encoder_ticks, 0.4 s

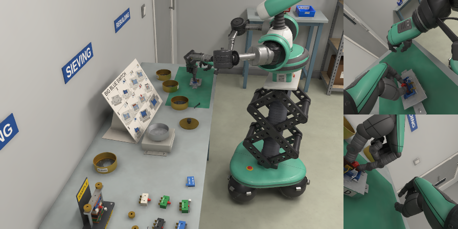R joints 97 9 -116 108 18 -110 104, 505 -11 52, 52 -40 -76, 82 -1 57, 7, tips 15 32 124, 16 63 125, 6 44 74, -10 40 66, -21 39 59. L joints 108 52 -115 97 123 -43 -47, 511 133 40, 0 -1 -100, -27 96 -1, 2, tips 15 -35 125, 16 -59 126, 7 -44 65, -10 -42 58, -22 -41 52. Torso joints 237. Base. Camera -149 1889 953, 36 -76 -54, -91 -41 -2
3148,2154,725,3274,2256,802,3235,7,15,32,124,16,63,125,6,44,74,-10,40,66,-21,39,59,3277,2635,740,3149,3448,1559,1511,2,15,-35,125,16,-59,126,7,-44,65,-10,-42,58,-22,-41,52,237,0,0,2048

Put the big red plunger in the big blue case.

3148,2155,725,3274,2256,802,3235,7,15,32,124,16,63,125,6,44,74,-10,40,66,-21,39,59,3277,2636,741,3149,3449,1558,1511,7,15,-32,125,15,-63,125,7,-44,65,-10,-42,57,-21,-41,52,237,0,0,2048
